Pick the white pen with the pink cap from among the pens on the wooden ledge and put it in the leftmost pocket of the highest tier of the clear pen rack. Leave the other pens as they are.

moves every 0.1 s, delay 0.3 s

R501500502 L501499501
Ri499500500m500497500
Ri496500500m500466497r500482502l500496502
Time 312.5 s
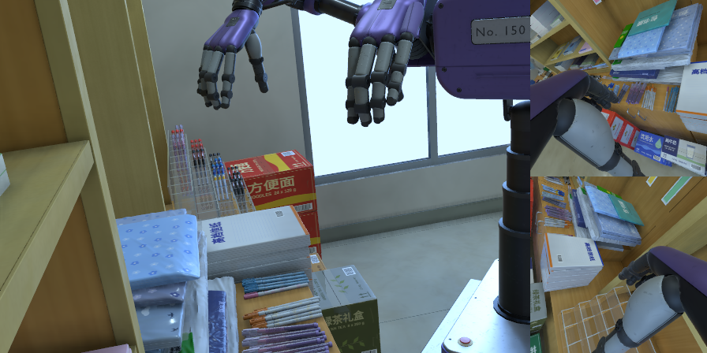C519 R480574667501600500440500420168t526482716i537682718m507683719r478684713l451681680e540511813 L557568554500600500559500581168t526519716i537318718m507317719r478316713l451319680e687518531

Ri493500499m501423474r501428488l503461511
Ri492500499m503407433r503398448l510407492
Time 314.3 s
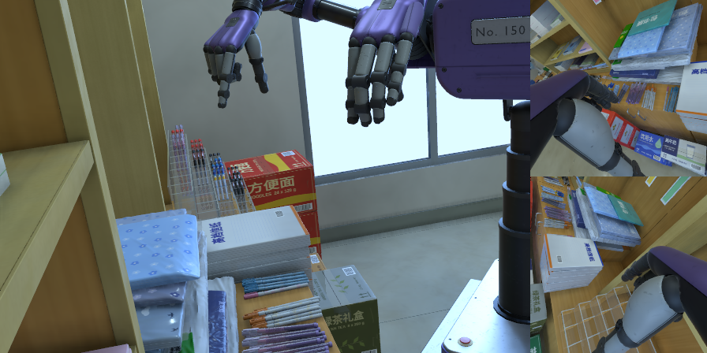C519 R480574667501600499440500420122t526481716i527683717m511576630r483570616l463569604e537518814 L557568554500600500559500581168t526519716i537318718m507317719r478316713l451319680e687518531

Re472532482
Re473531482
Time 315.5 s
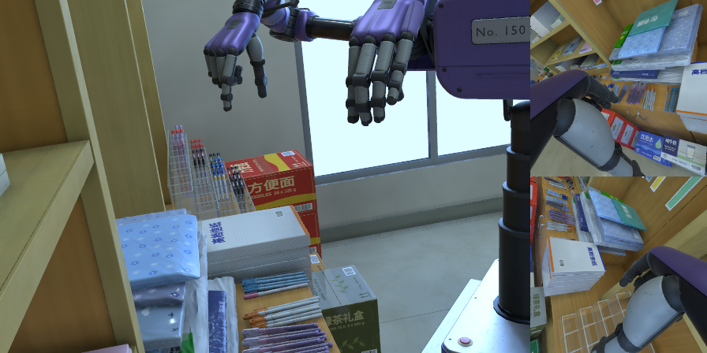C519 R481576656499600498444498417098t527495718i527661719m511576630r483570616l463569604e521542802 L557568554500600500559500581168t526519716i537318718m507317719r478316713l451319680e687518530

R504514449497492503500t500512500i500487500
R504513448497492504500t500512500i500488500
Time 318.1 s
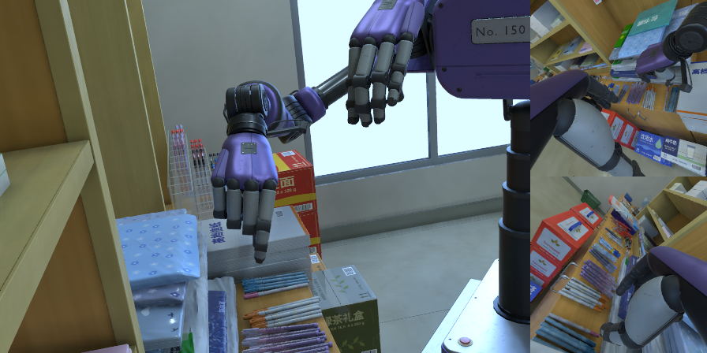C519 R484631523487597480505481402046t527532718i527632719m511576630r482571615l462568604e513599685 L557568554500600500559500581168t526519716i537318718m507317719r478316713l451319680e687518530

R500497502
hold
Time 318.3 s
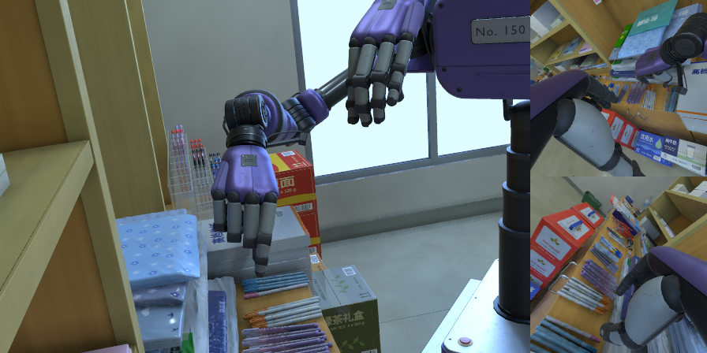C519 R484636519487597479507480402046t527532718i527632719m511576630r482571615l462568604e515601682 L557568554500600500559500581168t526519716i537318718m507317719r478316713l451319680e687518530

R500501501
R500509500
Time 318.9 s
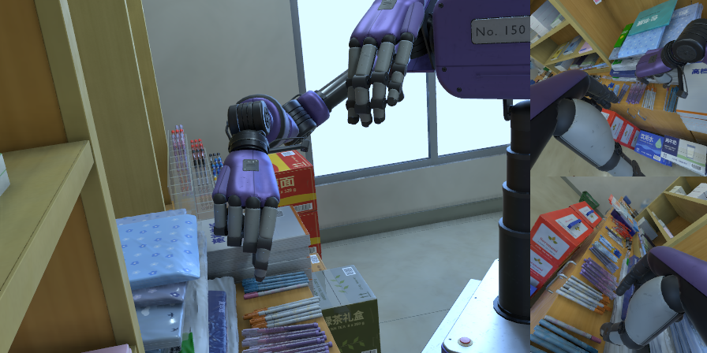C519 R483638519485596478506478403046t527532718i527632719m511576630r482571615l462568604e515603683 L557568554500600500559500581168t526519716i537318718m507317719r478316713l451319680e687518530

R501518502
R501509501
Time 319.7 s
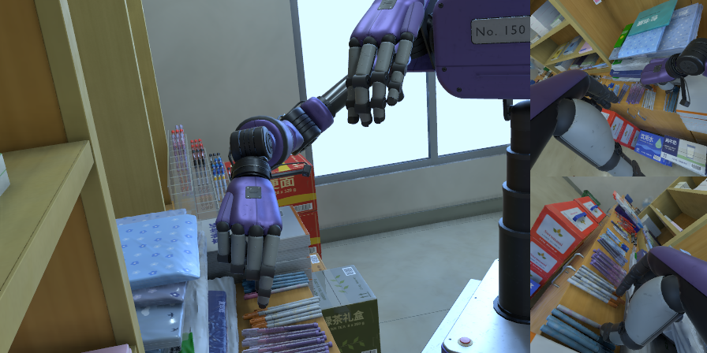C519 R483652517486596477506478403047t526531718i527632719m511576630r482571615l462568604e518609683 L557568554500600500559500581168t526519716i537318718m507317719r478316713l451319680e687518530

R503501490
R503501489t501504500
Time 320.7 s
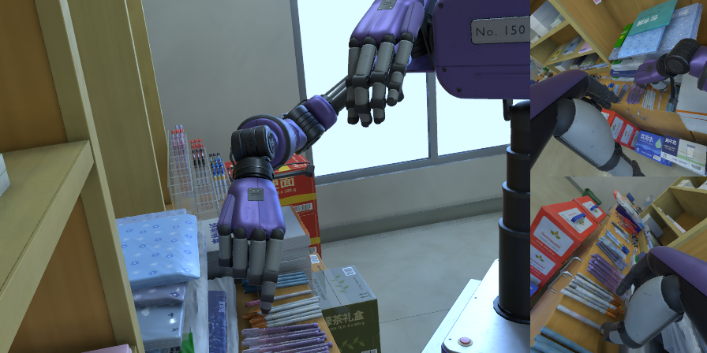C519 R484649512485597480506481402044t527534718i527632719m511576630r482571615l462568604e520605675 L557568554500600500559500581168t526519716i537318718m507317719r478316713l451319680e687518530

R494496517512500499500
R498496510507500499500
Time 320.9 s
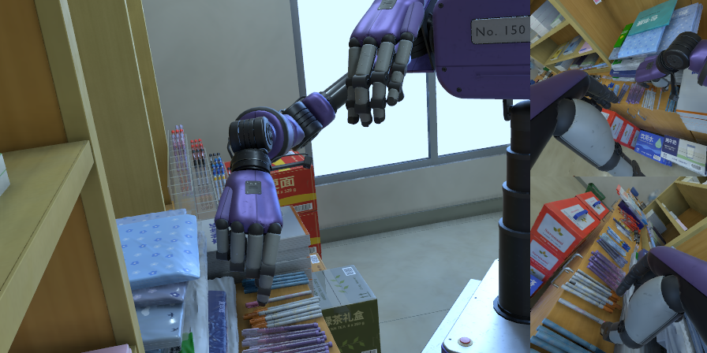C519 R483648517485598488507489401045t527533718i527632719m511576630r482571615l462568604e518600674 L557567554500600500559500581168t526519716i537318718m507317719r478316713l451319680e687518530

R501496504
R502498502501500500500
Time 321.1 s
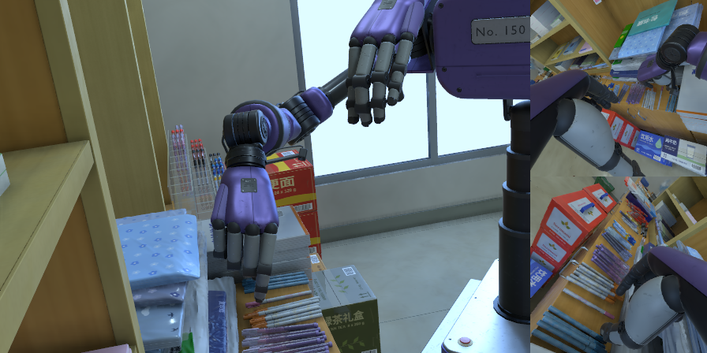C519 R481648521486599496507497400046t526532718i527632719m511576630r482571615l462568604e517596672 L557568554500600500559500581168t526519716i537318718m507317719r478316713l451319680e687518530

hold
R501499500t501502498i500497496
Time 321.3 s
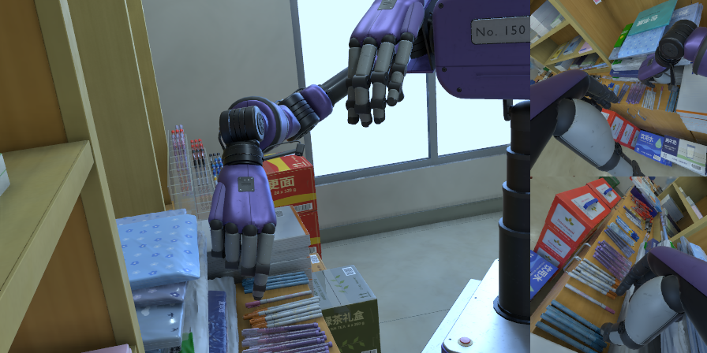C519 R481647522487599498507499400046t526532718i527632719m511576630r482571615l462568604e517595672 L558568554500600500559500581168t526519716i537318718m507317719r478316713l451319680e687518530

R501500499t501508491i501489481
R502502498t502512485i502488479
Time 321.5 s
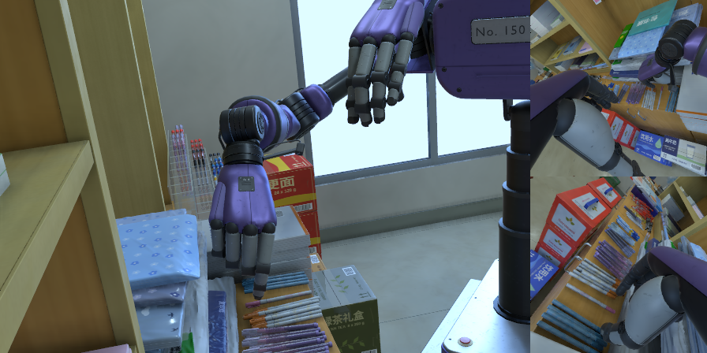C519 R481647522486599499507500400046t526532718i527632719m511576630r482571615l462568604e517595671 L557568554500600500559500581168t526519716i537318718m507317719r478316713l451319680e687518530

R503503497t502509481i502490485
R503503497500501500500t500502492i501490496
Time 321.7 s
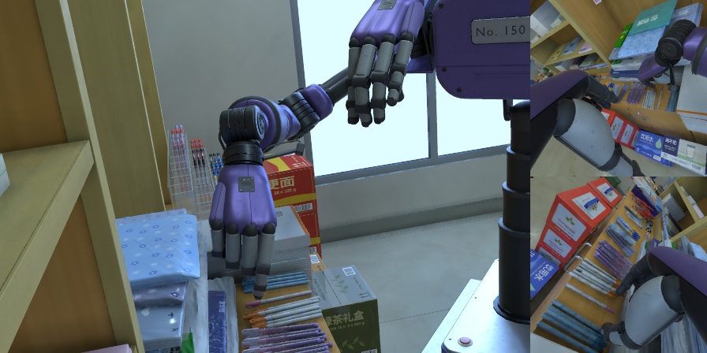C519 R481647522486599499507500400039t527536715i527625712m511576630r482571615l462568604e518595671 L557568554500600500559500581168t526519716i537318718m507317719r478316713l451319680e687518530

R502502497t500503494i501488500
R502501498t500509497i501489500
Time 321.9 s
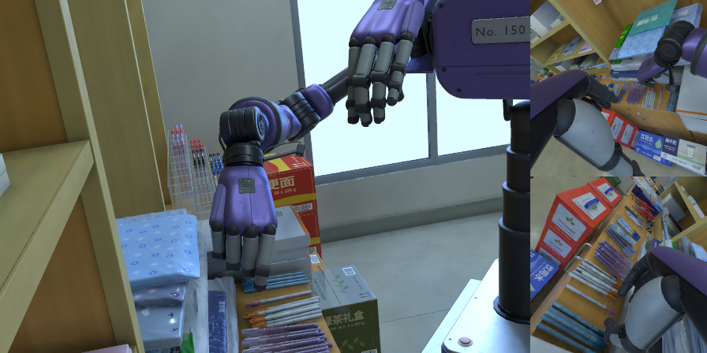C519 R481648521487599499507500400027t529544702i529618698m511576630r482571615l462568604e518595670 L557568554500600500559500581168t526519716i537318718m507317719r478316713l451319680e687518530

R502501499t501510497i501494500
R502502500t501507499i500497500
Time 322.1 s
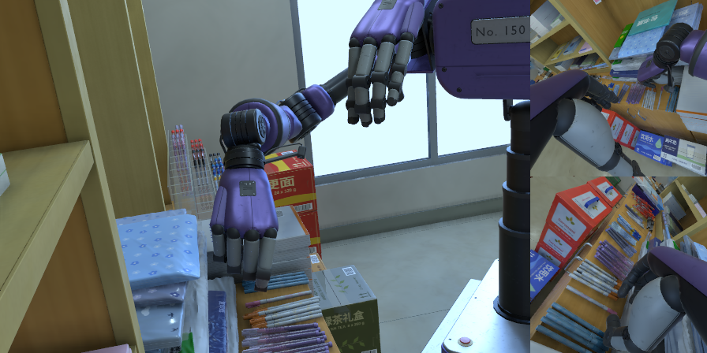C519 R481649520487599500506500400023t528544699i529611698m511576630r482571615l462568604e519595669 L557568554500600500559500581168t526519716i537318718m507317719r478316713l451319680e687518530

R501503501t501505500i500498500
R501503501t500505500
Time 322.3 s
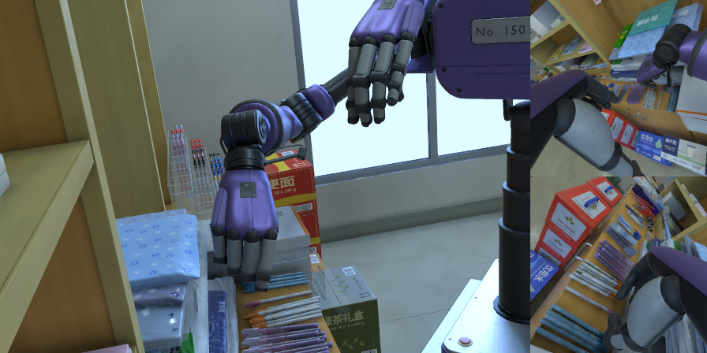C519 R482650520487599500506500400016t528550696i530607698m511576630r482571615l462568604e519595669 L557568554500600500559500581168t526519716i537318718m507317719r478316713l451319680e687518530

R501503501t500504500m499500500
R501504501t500504500i501499500
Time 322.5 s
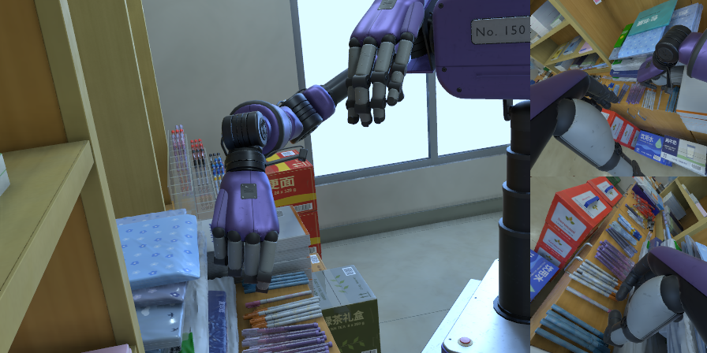C519 R482651519487599499506500400010t529554696i530606699m511576630r482571615l462568604e519595669 L557568554500600500559500581168t526519716i537318718m507317719r478316713l451319680e687518530

R501504501t500500499i501497498
R501505501t500501500i500499500
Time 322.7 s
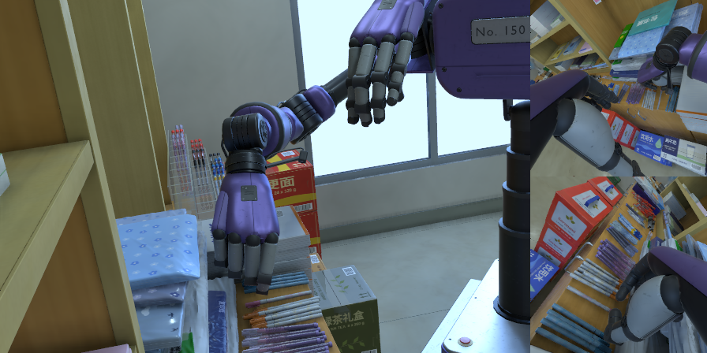C519 R482652519487599499506500400007t529557696i530605699m511576630r482571615l462568604e519596669 L557568554500600500559500581168t526519716i537318718m507317719r478316713l451319680e687518530

R501505501t500501499i500498499
R501506501t501504499i501496499m499500495r500501496l501501496
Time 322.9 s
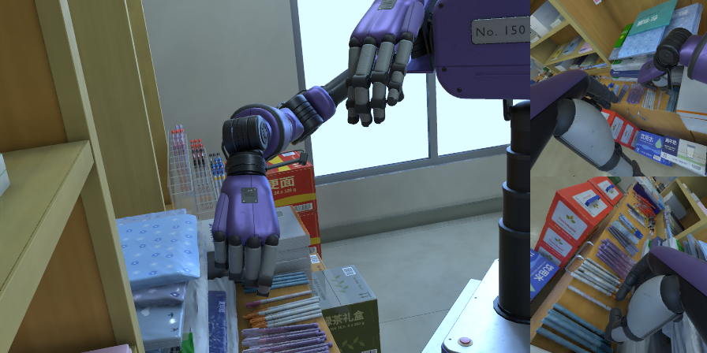C519 R482653520487599499506500400005t529559696i531604698m510576630r482571615l462568604e520597669 L557568554500600500559500581168t526519716i537318718m507317719r478316713l451319680e687518530

R501507501t500501500i501500500m499500500r500500501l501500500
R501507502
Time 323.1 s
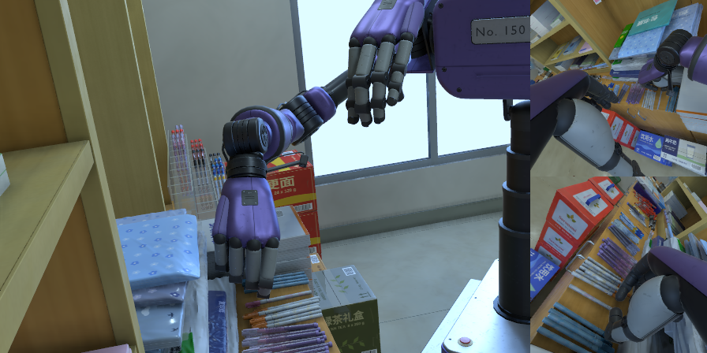C519 R482655519487599499506500400005t529559695i531604698m510576630r482571615l462568604e520597669 L557568554500600500559500581168t526519716i537318718m507317719r478316713l451319680e687518530

R501506502
R501505501
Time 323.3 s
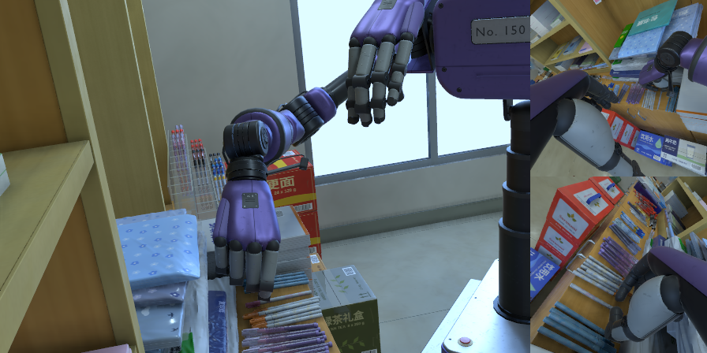C519 R482656519487599499506500400001t530561695i532601697m510576627r483571613l463569602e520598669 L557568554500600500559500581168t526519716i537318718m507317719r478316713l451319680e687518530

R501503502
R500502503
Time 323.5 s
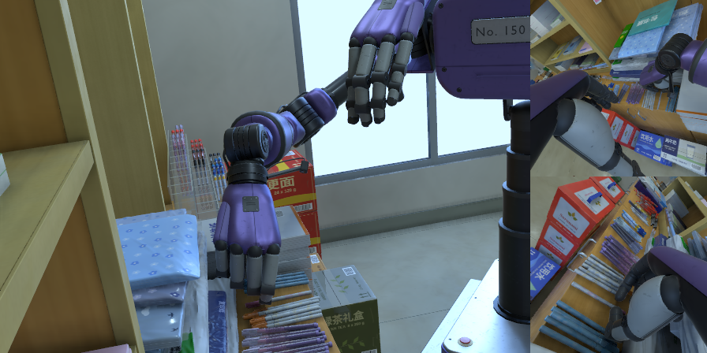C519 R482658520487599499506500400003t529560695i532604698m509576629r483570616l463568604e520599669 L557568554500600500559500581168t526519716i537318718m507317719r478316713l451319680e687518530

R500500504
R500501504
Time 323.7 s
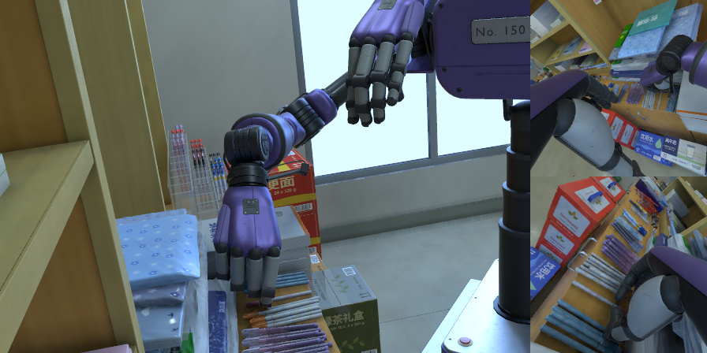C519 R482659520487599499506500400003t529560695i532604698m509576629r483570616l463568604e521599669 L557568554500600500559500581168t526519716i537318718m507317719r478316713l451319680e687518530

R501503502
R501505501
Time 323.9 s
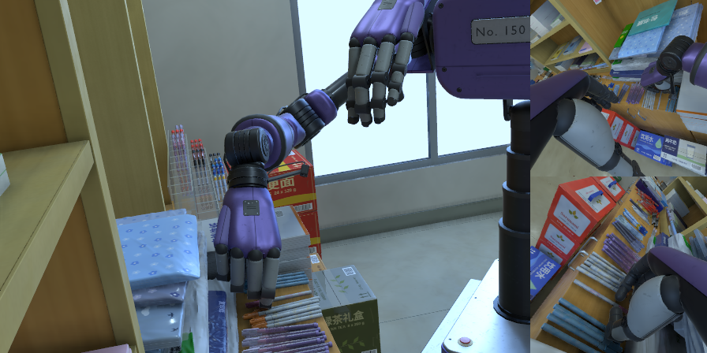C519 R482660520487599499506500400003t529560695i532604698m509576629r483570616l463568604e520600670 L557568554500600500559500581168t526519716i537318718m507317719r478316713l451319680e687518530

R501505501
Ri500502501
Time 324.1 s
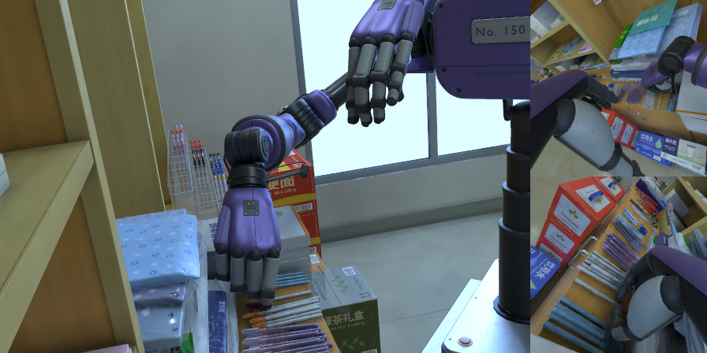C519 R482660521487599499506500400003t529560695i532603698m509576629r483570616l463568604e520600671 L557568554500600500559500581168t526519716i537318718m507317719r478316713l451319680e687518530

R501504502
Ri499502501
